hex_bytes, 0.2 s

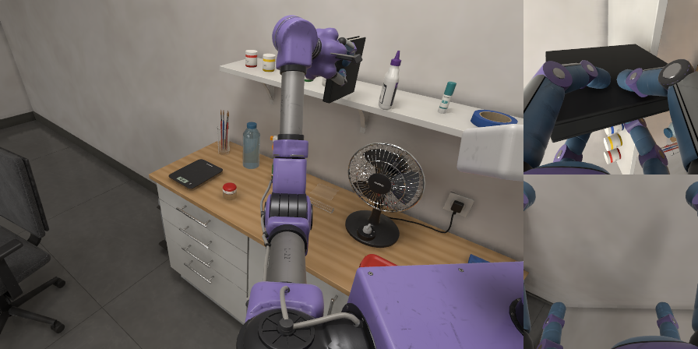R 959 175 686, 58 50 65, 75 -1 -66, 195, tips 0 -110 179, 109 0 179, 0 109 179, -109 0 179. L 233 242 974, 58 38 72, 40 64 -66, 28, tips 0 24 176, 20 6 176, -3 -24 177, -24 -5 176. Camera 883, 2 54 84, 100 -4 0

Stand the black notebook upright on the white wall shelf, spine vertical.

8008008018008008000008008008008008008008008008008008008008557719E982D81B7FAEF780080080080080080080F800800800800800
